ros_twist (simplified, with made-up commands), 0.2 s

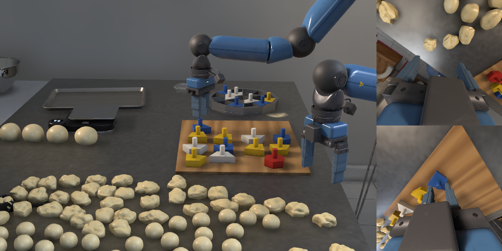R 564 -443 81, 0 0 -100, -91 -42 0, 30. L 591 178 122, 0 0 -100, 0 -100 0, 94. Base. Camera 1429 1078 644, -45 -83 -33, -88 47 0

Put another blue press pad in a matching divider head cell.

right_twist: {linear: {x: 0.008, y: -0.009, z: -0.082}, angular: {x: 0.00, y: 0.00, z: 0.00}}
right_gripper: {position: 0.030}
left_twist: {linear: {x: 0.000, y: 0.000, z: 0.000}, angular: {x: 0.00, y: 0.00, z: 0.00}}
left_gripper: {position: 0.094}
cmd_vel: {linear: {x: 0.000, y: 0.000}, angular: {z: 0.00}}
